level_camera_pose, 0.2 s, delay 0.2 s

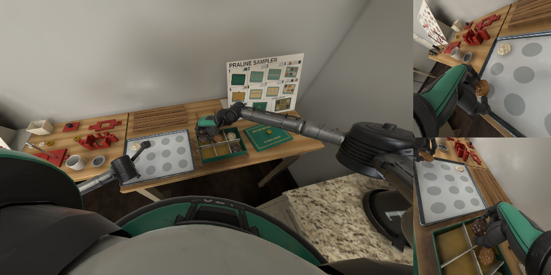R -13 532 363, -9 99 -11, -83 -1 56, 29, tips 15 16 125, 16 75 126, 6 44 71, -10 40 63, -21 39 57. L -328 583 212, 0 100 0, 89 0 -46, 25, tips 16 -19 106, 16 -74 107, 6 -44 67, -10 -41 59, -22 -41 54. Base. Head 8 56. Camera 611, 0 83 56, 100 0 0
R497633341491599489417499556029t500500500i500500500m500500500r500500500l500500500 L418646303500600500589500454025t500500500i500500500m500500500r500500500l500500500 B500500500 E500500

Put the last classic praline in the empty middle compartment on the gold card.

R497633341491599489417499556014t500503500i500497500r500500501 L418645303500600500589500454021t500498499i500503499l501501501
